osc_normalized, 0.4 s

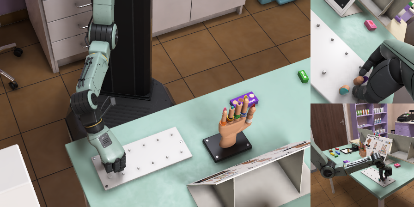R 675 120 32, 0 0 -100, 71 70 0, 14, tips 19 33 149, 20 80 150, 8 52 90, -13 48 79. Base. Camera 1562 367 1562, -60 -8 -79, -14 99 1

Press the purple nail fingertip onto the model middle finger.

[0.000, 0.000, 0.000, 0.000, 0.000, 0.000, 0.89, 0.002, 0.029, 0.000, 0.001, -0.033, 0.000, 0.000, 0.000, 0.000, 0.000, 0.000, 0.000, 0.000, 0.000, 0.000]
